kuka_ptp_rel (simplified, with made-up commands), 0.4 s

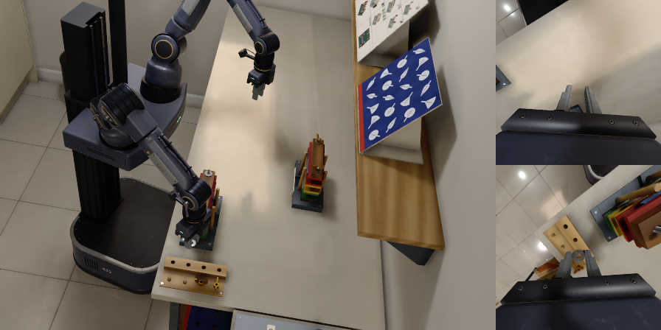R joints 32 34 8 87 -28 53 4, 470 -439 141, 0 0 -100, 25 97 0, 25. L joints 6 21 16 105 -30 62 11, 430 201 242, 0 0 -100, 26 96 0, 24. Torso joints 570. Base. Camera 822 -1353 1535, -16 67 -72, 92 36 13

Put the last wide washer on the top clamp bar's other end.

R: PTP_REL {A1 -5.47, A2 -9.80, A3 5.08, A4 6.10, A5 -0.17, A6 7.39, A7 -8.07}
R: GRIP(13.9)
